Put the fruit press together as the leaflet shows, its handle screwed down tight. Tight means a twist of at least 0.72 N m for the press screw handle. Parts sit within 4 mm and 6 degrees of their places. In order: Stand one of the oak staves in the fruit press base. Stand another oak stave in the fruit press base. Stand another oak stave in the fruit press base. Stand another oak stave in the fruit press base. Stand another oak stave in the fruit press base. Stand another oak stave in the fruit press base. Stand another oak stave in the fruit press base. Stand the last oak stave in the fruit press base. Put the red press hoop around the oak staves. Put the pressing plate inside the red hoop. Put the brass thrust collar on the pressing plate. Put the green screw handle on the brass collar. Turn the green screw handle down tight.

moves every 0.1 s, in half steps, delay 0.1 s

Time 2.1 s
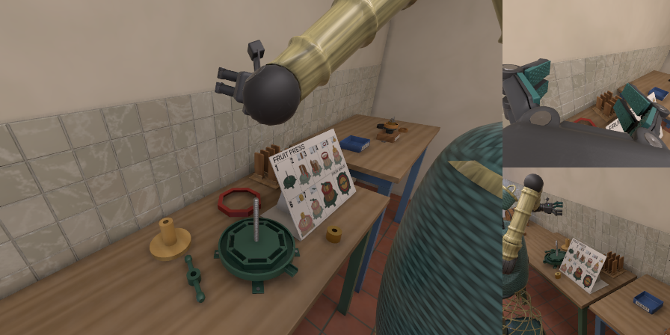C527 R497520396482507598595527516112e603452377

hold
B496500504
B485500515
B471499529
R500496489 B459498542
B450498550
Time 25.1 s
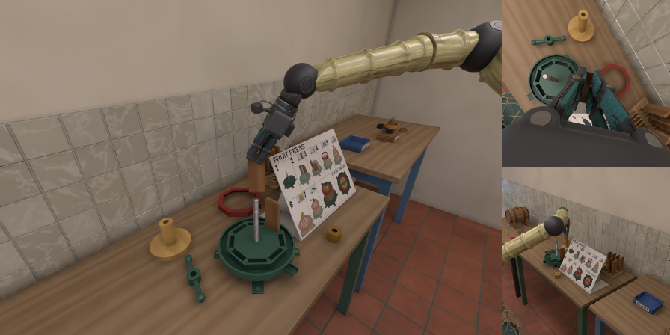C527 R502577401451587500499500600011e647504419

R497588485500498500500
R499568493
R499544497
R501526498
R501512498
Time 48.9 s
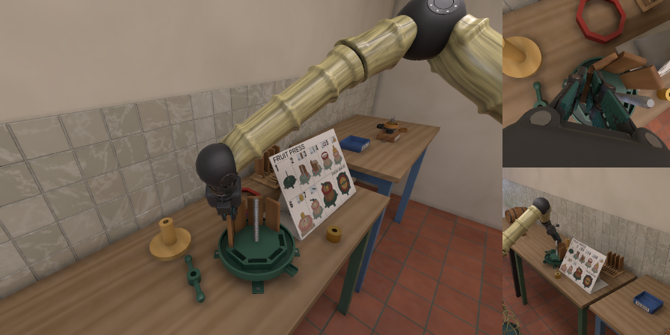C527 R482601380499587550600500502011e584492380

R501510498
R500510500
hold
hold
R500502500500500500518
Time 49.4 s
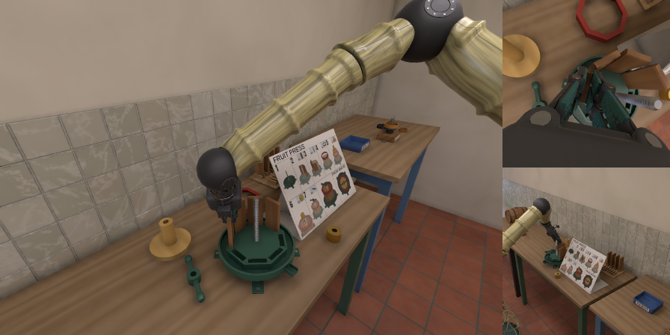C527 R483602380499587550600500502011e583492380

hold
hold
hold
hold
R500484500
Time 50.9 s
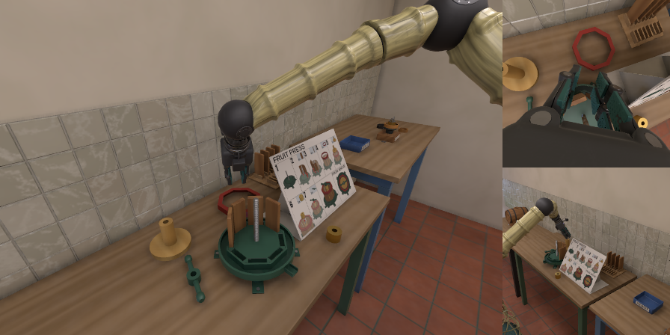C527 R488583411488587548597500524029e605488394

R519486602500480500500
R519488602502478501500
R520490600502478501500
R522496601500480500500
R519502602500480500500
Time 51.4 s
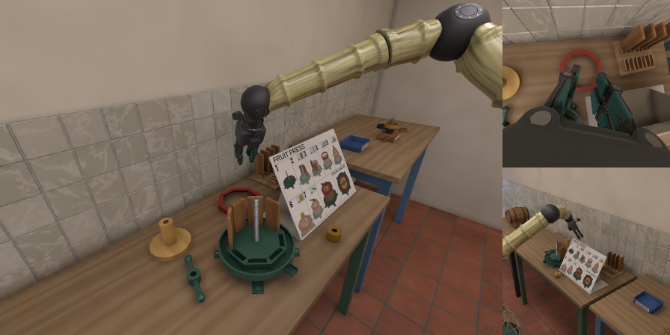C527 R494580440479587545590500543029e620495407

R519510602502480501500
R520518600502480501500
R519524598502480501500
R519526598500480500500
R519526598500480500500
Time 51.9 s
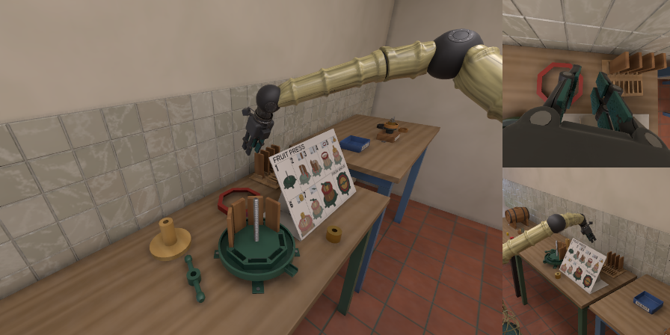C527 R499586467471587540580500559029e630508417

R519526598502480501500
R519528598502480501500
R519528598502480501500
R517530585502482501500
R515532571502486501500
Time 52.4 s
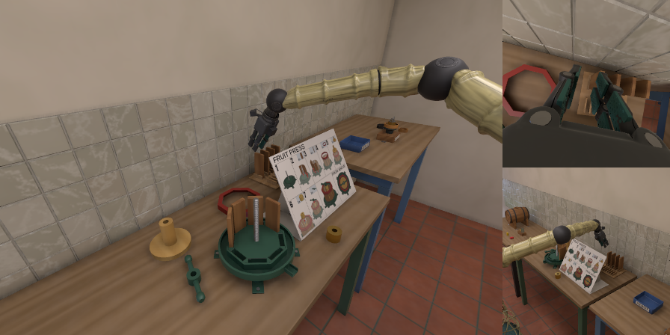C527 R504593491464587535569500572029e634523425

R509526548500490500500
R504518527500494500500
R501510512
R500504504
hold
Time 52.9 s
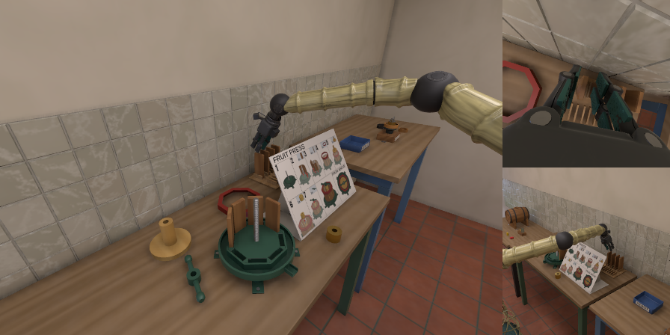C527 R505598499462587533565500576029e633530427

R500500500
hold
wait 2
R499512497501498503500
R499528497
R501538498
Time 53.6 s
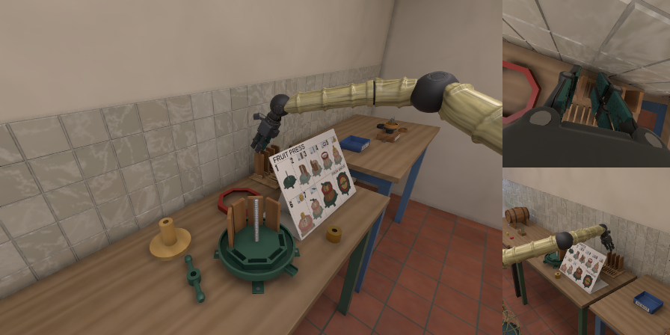C527 R505601499461586533565500576029e634531428

R499536497
R499528497
R499520497500500500470
R501512498
hold
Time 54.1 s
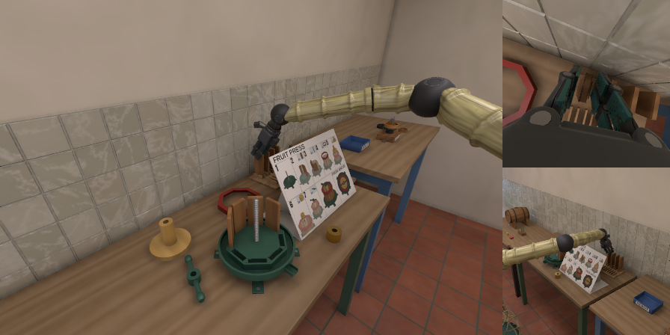C527 R505608499461586533565500576018e634534428

hold
R500498500
R500482500
R498462499
R498442490
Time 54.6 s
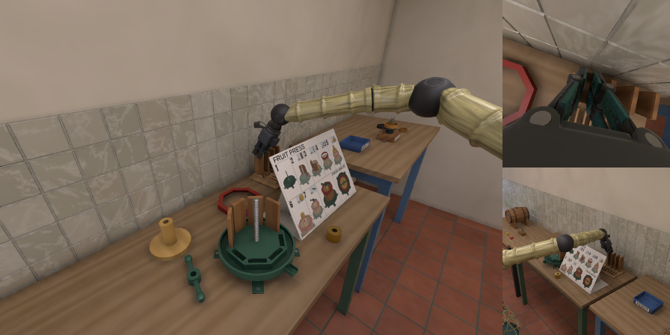C527 R505605499461586533565501576011e634532428

R495432479
R489434456
R485448429
R481456411
R479458406500502500500
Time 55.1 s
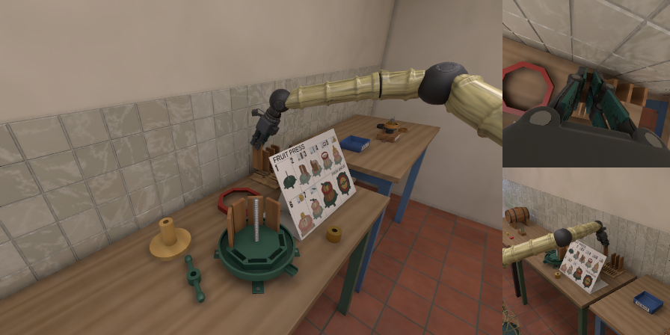C527 R502588482461586533565500576011e637521425

R478462403
R479464401
R479462401
R479462401498502499500
R479462401
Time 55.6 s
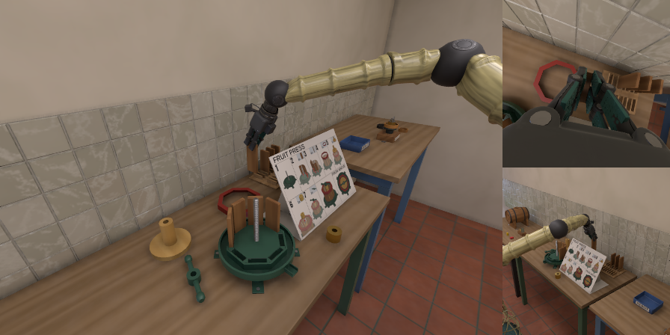C527 R496578455462586534566500575011e636508419

R479462401
R479462401
R480462404
R481462402500502500500
R481462402
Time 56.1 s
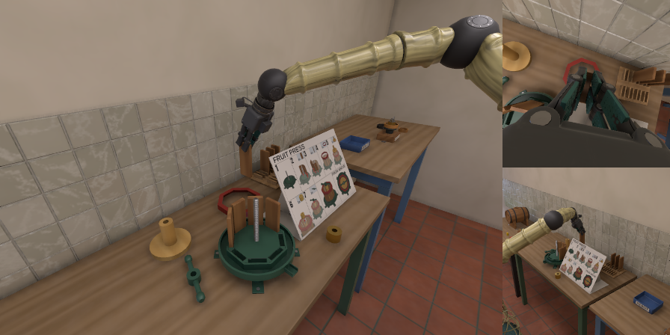C527 R491569431462586534567500574011e632496411

R480462400
R482464400
R482474400
R483482399498502499500
R482490396
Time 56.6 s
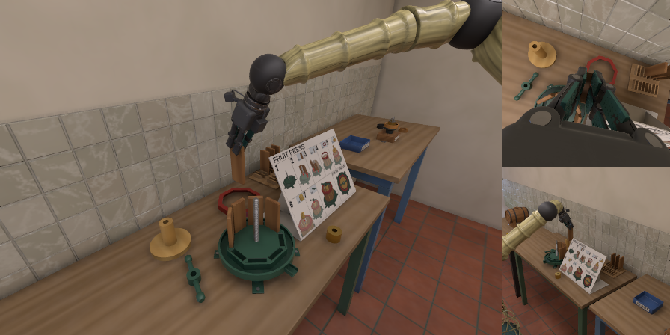C527 R487561403463586534568500574011e624485401

R483496394
R486500393
R489500395
R493506404500502500500
R498514418
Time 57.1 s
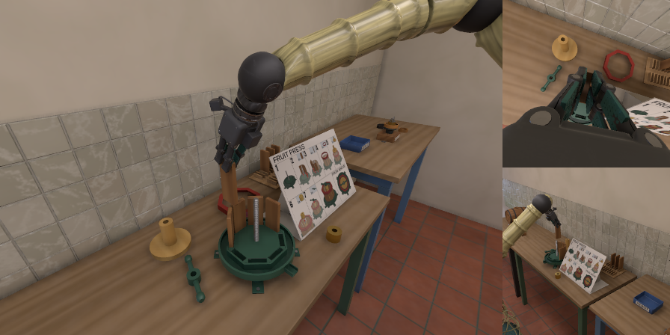C527 R483562373463586535569500572011e615477389

R505536435
R511562456
R518584482
R522596500
R519592507
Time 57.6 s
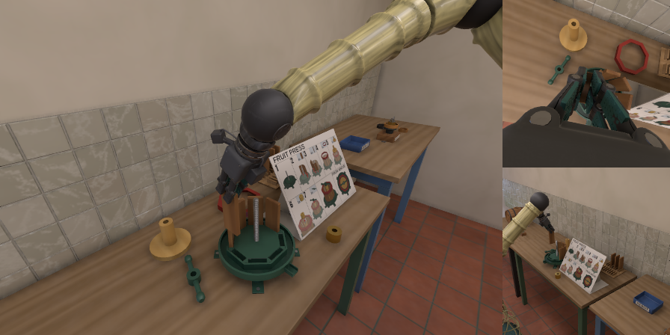C527 R487582366463586535569500572011e609479387

R510580507
R505560503
R502536501
R503518499
R503508499
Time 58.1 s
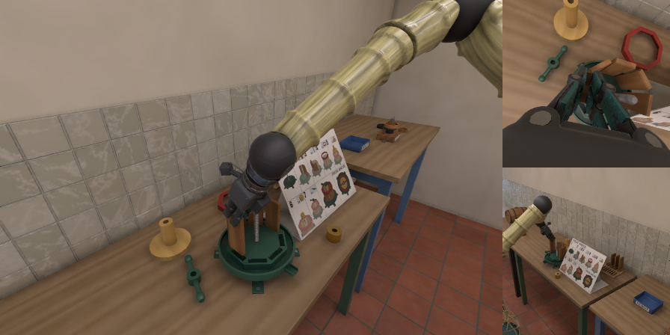C527 R488594367463586535569500573011e605484389

R500502500
hold
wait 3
R500502500
R500506500
R500510500500502500500
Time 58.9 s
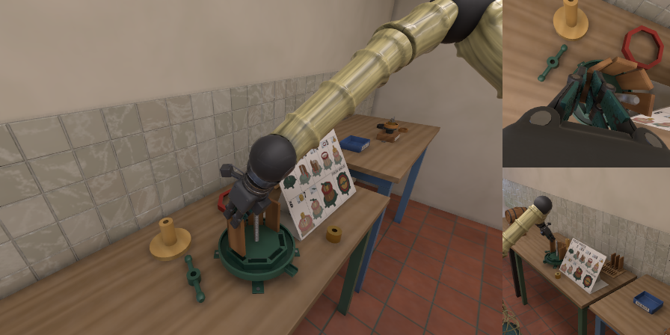C527 R488595367463586535569500572011e604484389

R500510500
R501510498
R501510498
R498510499
R498510499
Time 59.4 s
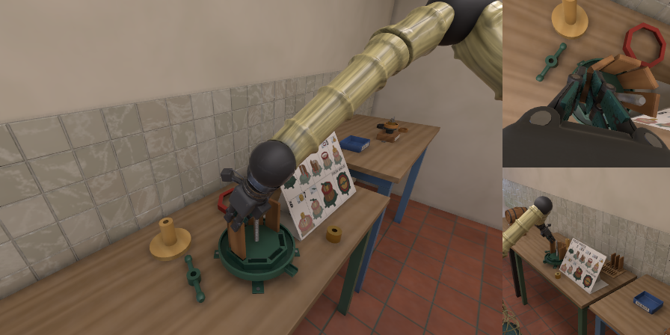C527 R488598367464586535570500572011e603485390

R501510498
R501510498
R500510500
R500510500
R500510500
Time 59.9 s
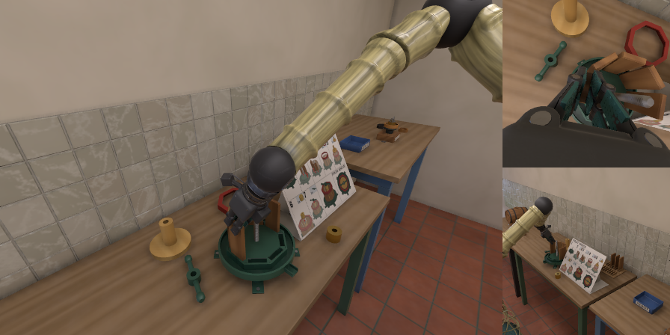C527 R488601367464586535569500572011e601486390

R500510500
R500510500
hold
hold
R500504500500500500518
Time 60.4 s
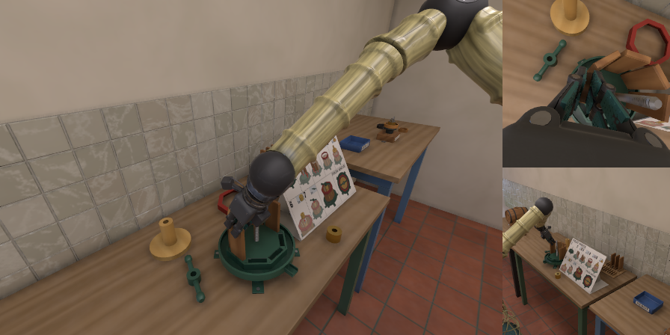C527 R488602367463586535570500572011e601487390

hold
hold
hold
R500490500
R500472500
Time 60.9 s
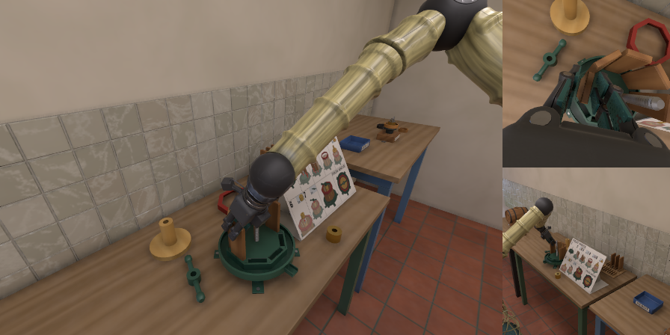C527 R488603367464586535570500572029e601487390

R501446503
R503422508
R504410522
R508414545
R512428567
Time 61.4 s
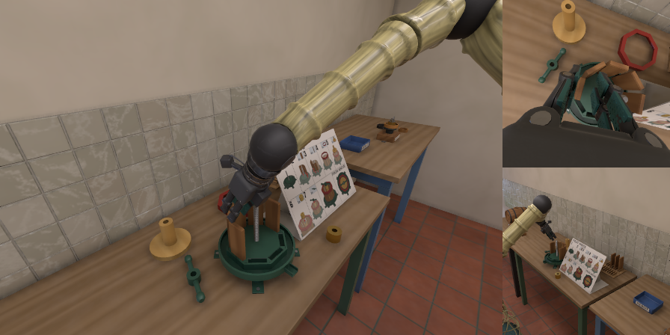C527 R489582372463586535569500572029e612480391

R514448586500498500500
R516464596
R517472601
R518474600
R517474601500498500500
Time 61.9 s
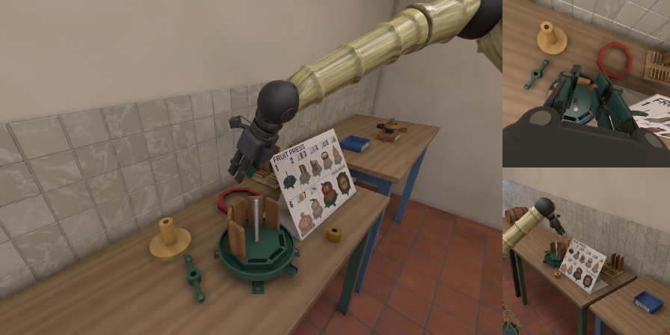C527 R493572395463586535569500573029e627483400

R517476601
R519482602
R519492602
R517508601
R515524600502498501500
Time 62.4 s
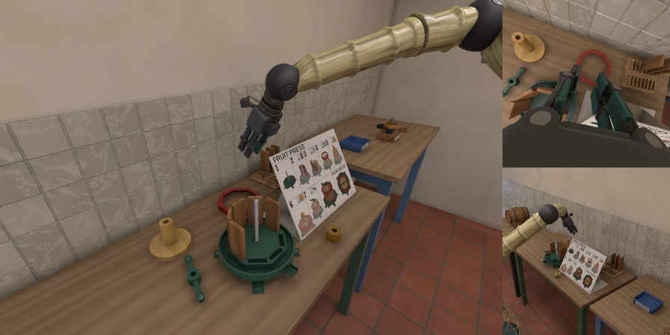C527 R498568423463586534568501573029e637491409

R516532599
R517534597
R516534599
R516534599500498500500
R517536597
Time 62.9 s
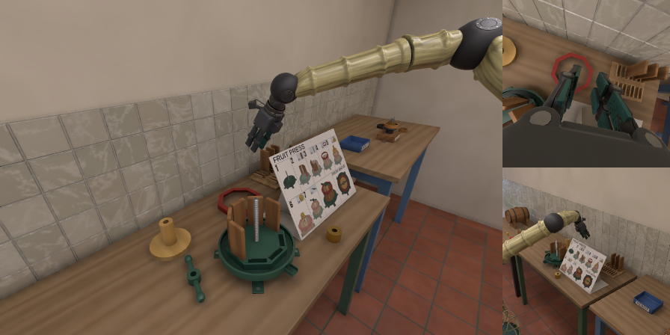C527 R503577451462586533567501574029e642503418

R517534597
R517534597502500501500
R517534597
R516534596502498501500
R516534596
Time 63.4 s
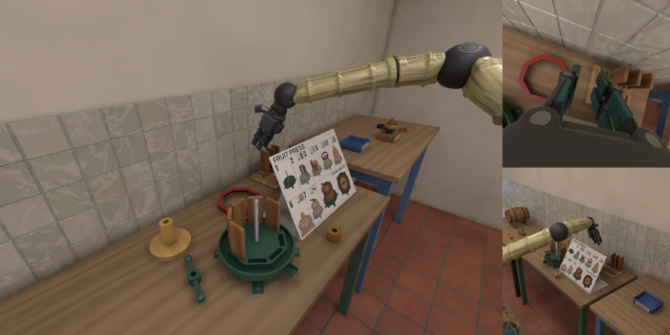C527 R508587478462586533566501575029e642516424

R517536597
R516534591
R513532579
R511524562
R507516539
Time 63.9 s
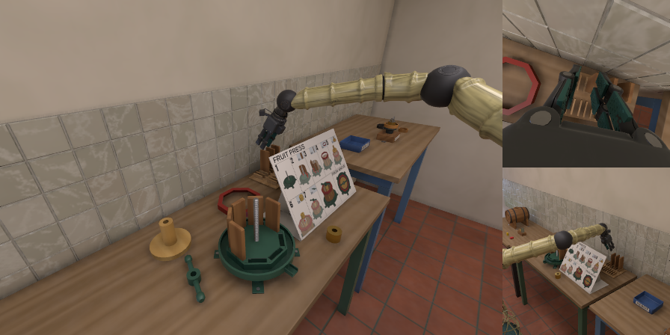C527 R512596503461586532565501576029e639529428

R503510520501498498500
R500504509
R499500502502500501500
R500498500
hold
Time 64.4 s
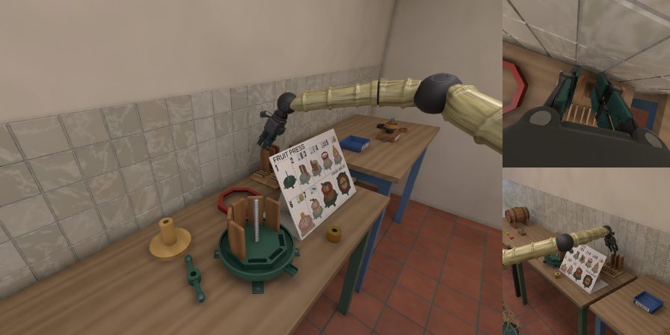C527 R513598507461586533565500576029e638531428

hold
hold
R499508497
R499524497
R498536499499502497500
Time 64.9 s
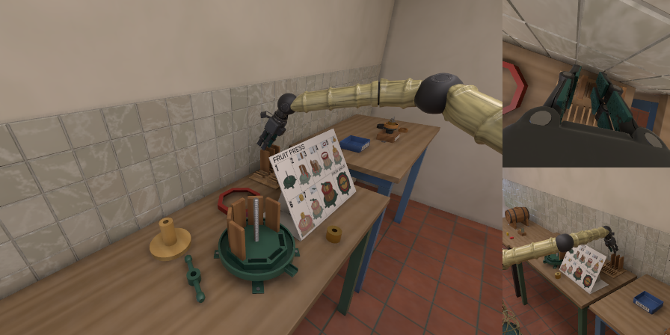C527 R513600507461586533565500576029e638532428

R500540500
R498534499500500500500
R501524498
R501514498500500500470
R500506500
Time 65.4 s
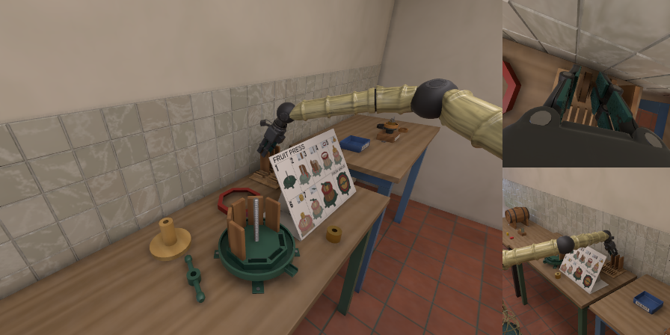C527 R513609507462587533565500576015e637535429

R498500499
hold
R499490497
R499470497
R498444490500498500500
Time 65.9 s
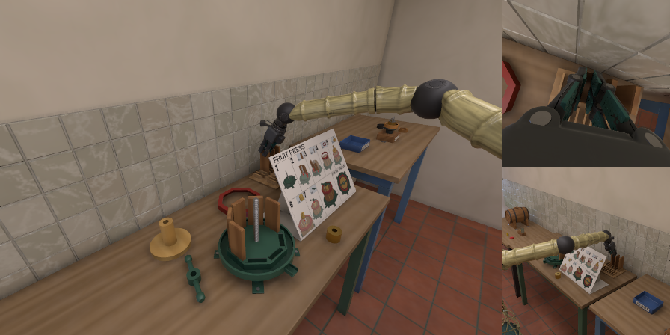C527 R512605507462586533565500576011e637534429

R499424475500496500500
R497416453500494500500
R496420430500492500500
R494426416500488500500
R493430413500488500500
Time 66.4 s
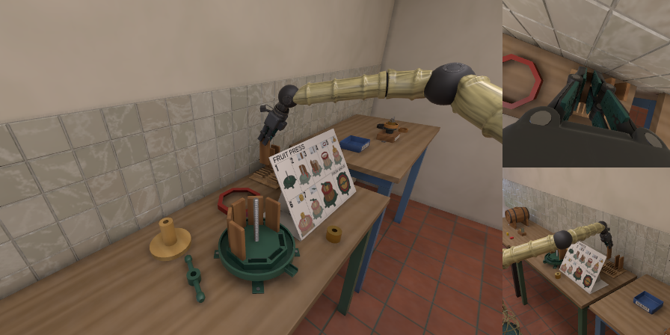C527 R512586493460586531560500580011e644522426

R492430410498488499500
R492430410498486499500
R494430411498486499500
R494430411498488499500
R492430410500488500500
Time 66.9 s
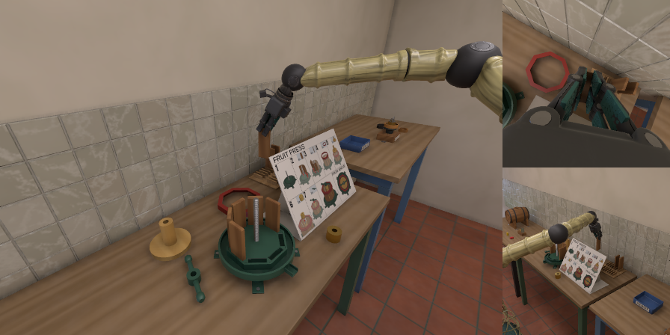C527 R510567469457586526551500586011e651509422

R492430410500488500500
R492430410498488499500
R492432410498486499500
R492432410497486501500
R492432410498488499500
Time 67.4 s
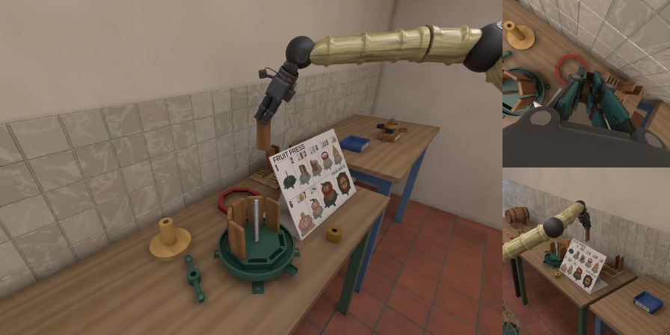C527 R509548445454586520540500591011e655499417

R492436406500486500500
R492452399500486500500
R492472394498486499500
R493490393498484499500
R491508392500484500500
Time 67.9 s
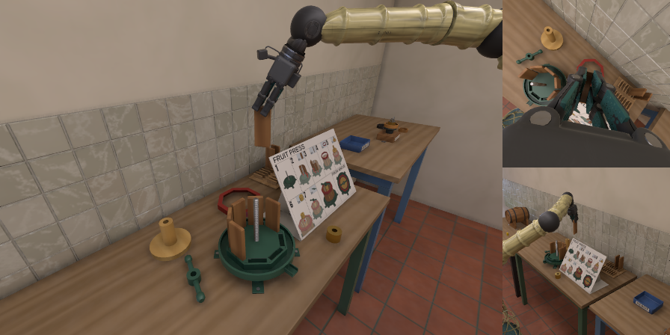C527 R507538415452586514527500596011e655492412

R491522392499484502500
R493532393498484499500
R492536394498484499500
R492538394498486499500
R491540396499486502500
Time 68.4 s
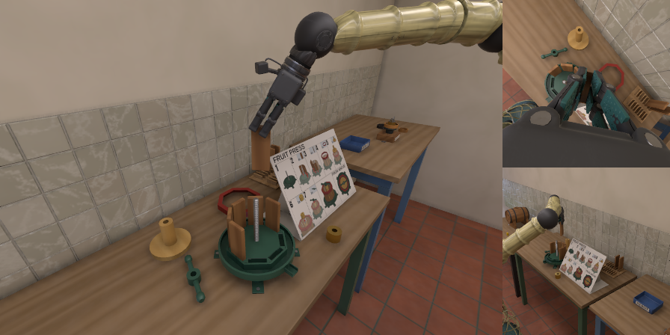C527 R505547385450586507513500599011e651489409

R492550403500486500500
R493566418498488499500
R494582429498490499500
R495592441500490500500
R495592448499492502500
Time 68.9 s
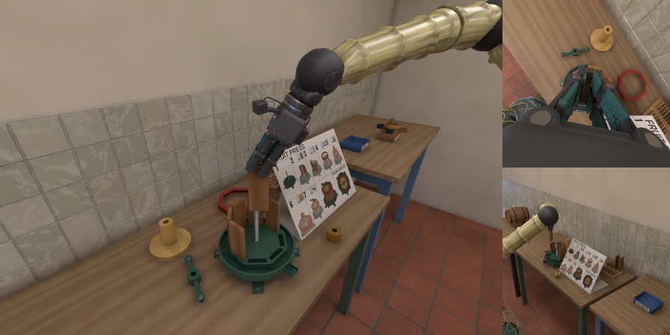C527 R503565366450587502504500600011e641489408

R494584454499494502500
R495570466500494500500
R497554480
R497548496498498499500
R497554510500498500500
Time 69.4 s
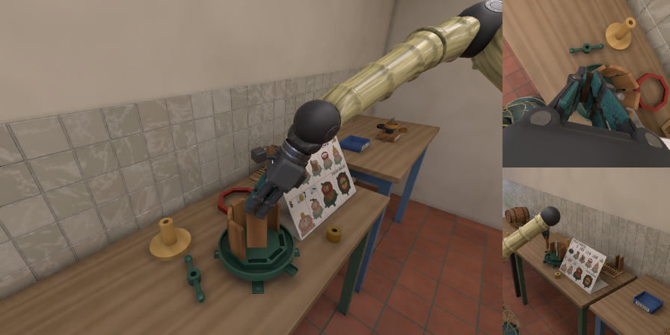C527 R502585359450586499499500600011e633493409

R500558513500498500500
R500544509
R501526503
R501512498
R500504500
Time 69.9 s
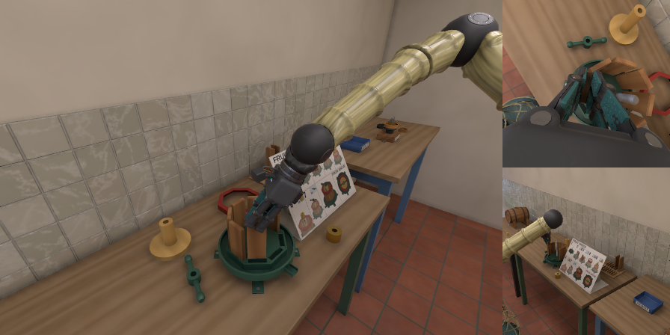C527 R502594361450586499498500600011e630497411

hold
R500500500
hold
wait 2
R501500498
R501506498500498500500
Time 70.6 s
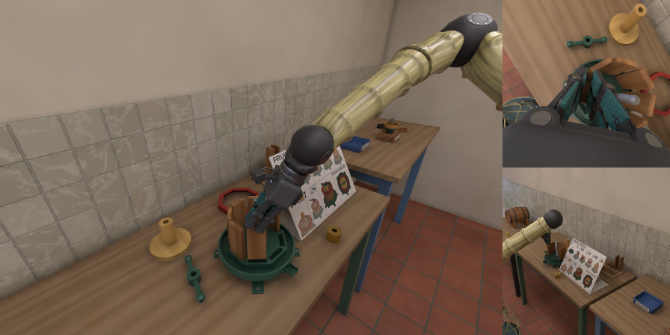C527 R502595361450586499498500600011e630497411

R501510498
R502510501
R500510500
R500510500
R500510500
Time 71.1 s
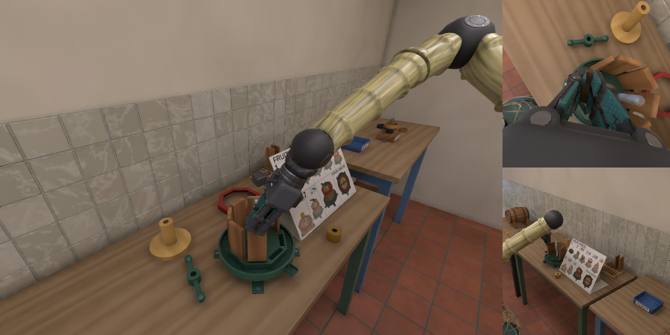C527 R502597361450586498498500600011e629499412

R500510500
R501510498
R501512498
R500512500
R500510500
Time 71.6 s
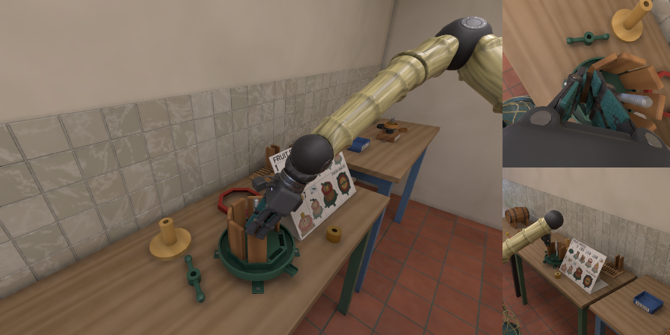C527 R502600361450586499498500600011e628499412

R499508497
R499510497
R501508498
R500504500
hold
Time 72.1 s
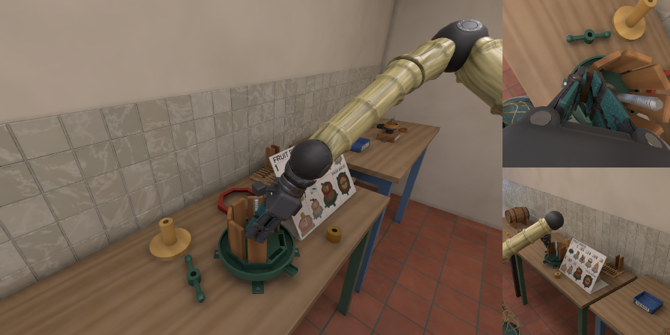C527 R502603361450586499498500600011e627500412

hold
R498500499500500500519
hold
hold
hold
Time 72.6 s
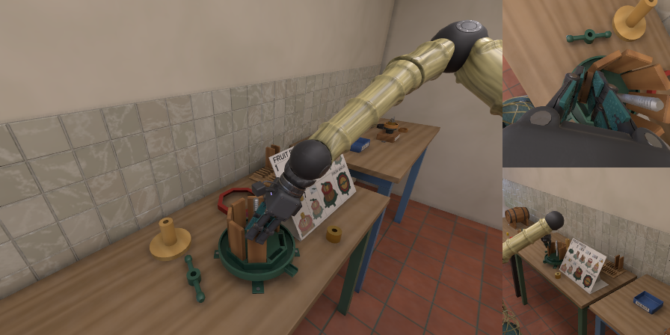C527 R502603361450586498498500600030e627501413

R501498498
R501484498
R500462500
R501436507
R503416515500502500500
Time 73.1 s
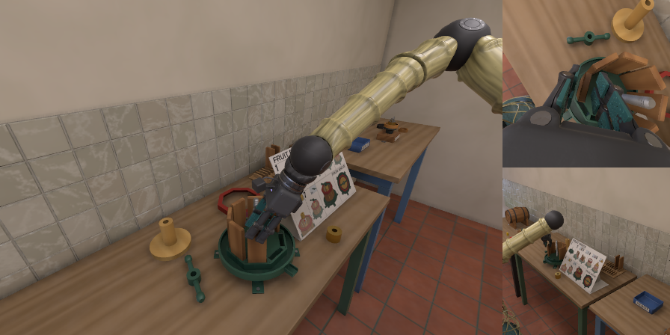C527 R502597361450586498498500600030e630498412

R505408534500506500500
R507414556500508500500
R508430576500510500500
R508448592500512500500
R510458598500514500500
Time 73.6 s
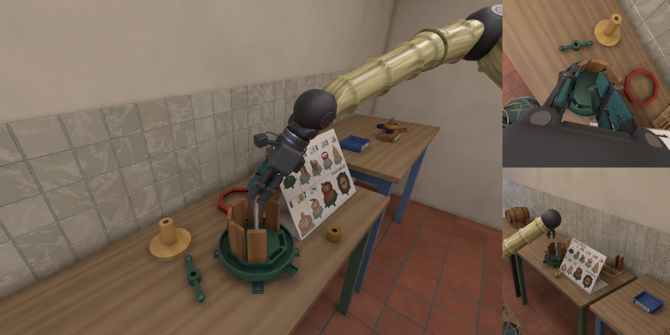C527 R504574379449586502506500600030e644494413

R511462600500514500500
R511462600502514501500
R511464600503514499500
R510472602501514498500
R512482603500516500500
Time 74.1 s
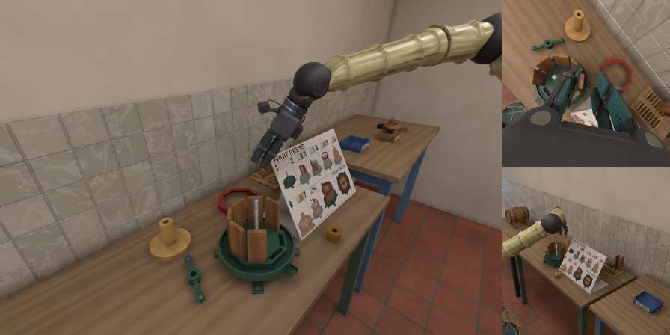C527 R507565404450586509517500598030e654497415

R513492606502516501500
R512498608502516501500
R511506605500514500500
R511514605500514500500
R512526603502516501500
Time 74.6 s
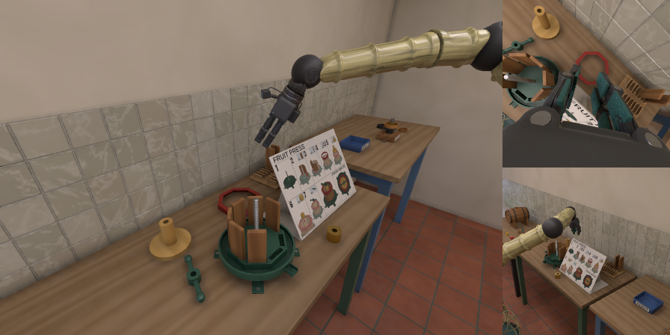C527 R510564433452586515531501595030e658503419

R512534599502516501500
R510540598503514499500
R510542598503514499500
R510542598502514501500
R510542598500514500500
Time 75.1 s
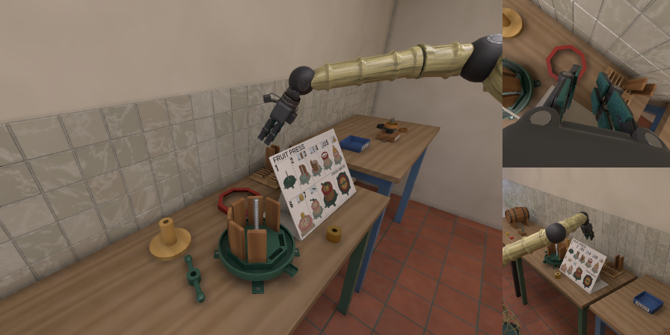C527 R513574461455586522544500590030e656511423

R510542598500514500500
R511542596502514501500
R511542596502514501500
R511540596502514501500
R508540597503514499500
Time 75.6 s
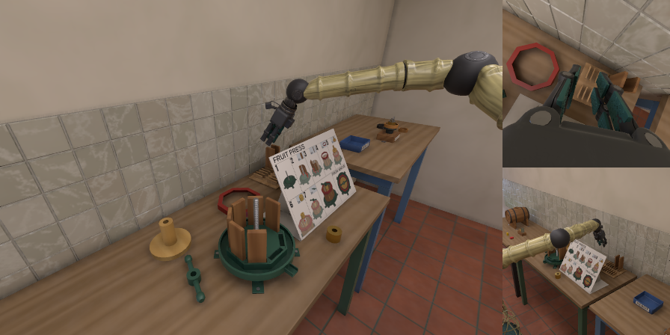C527 R517586488457586527555501584030e650521427

R508542597503514499500
R508538588502512501500
R509534574502512501500
R505524555502508501500
R501516532502506501500
